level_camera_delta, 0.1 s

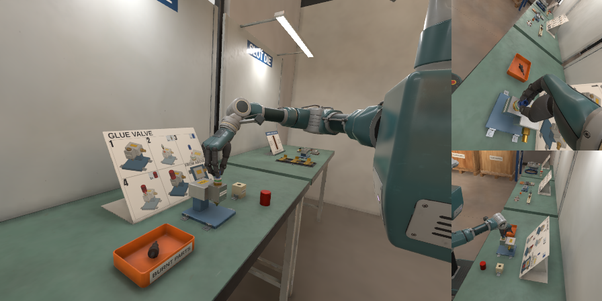R -17 182 619, 0 100 0, -66 0 -75, 6, tips 15 33 124, 23 55 126, 6 55 126, -10 43 56, -22 42 51. Base. Camera 339, 1 18 98, 100 -5 0

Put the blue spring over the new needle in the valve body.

R500501500500500500494t500506499i500497499m500497499r500500500l501499501 B500500500
